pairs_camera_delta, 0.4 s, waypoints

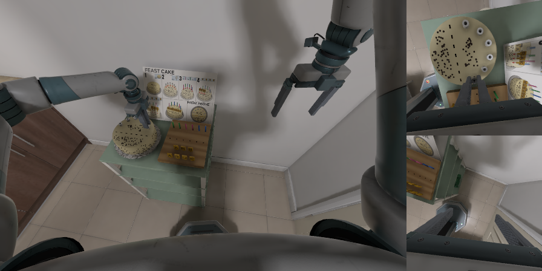R 322 -84 531, 0 59 81, 100 -4 3, 128. L -291 -58 773, 0 59 81, 16 -80 58, 17. Base. Camera 712, 0 -59 -81

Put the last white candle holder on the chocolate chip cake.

R: position x=+0 y=+0 z=+0 | L: position x=+1 y=+7 z=+10 rotation rx=+0.1 ry=+0.0 rz=+0.1 grip=-17 | base forward=+0 left=+0 turn_left=+0.0
